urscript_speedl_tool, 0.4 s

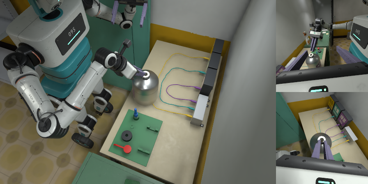R -8 707 575, 47 80 38, 62 0 -78, 14. L -70 581 779, -18 31 -93, -98 0 19, 128. Base. Camera 927, -2 83 55, 100 3 0

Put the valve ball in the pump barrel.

speedl(in_tool([0.008, -0.003, 0.009, 0.00, 0.00, 0.00]), a=5) # right
rq_move(236) # right
speedl(in_tool([0.000, 0.000, 0.000, 0.00, 0.00, 0.00]), a=5) # left
rq_move(0) # left
set_base([0.000, 0.000, 0.000])
